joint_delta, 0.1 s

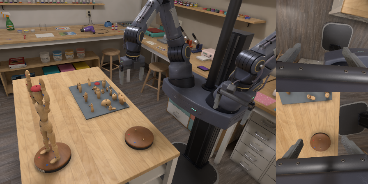R joints -12 21 0 105 -23 60 -60, 424 -171 269, -1 0 -100, -100 9 1, 100. L joints 1 -14 0 137 -23 59 13, 240 255 265, 0 0 -100, 0 -100 0, 110. Torso joints 591. Base. Camera 923 499 707, -54 -66 -52, -80 60 7

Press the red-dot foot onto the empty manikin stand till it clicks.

R546507504498490483382460 B500500500
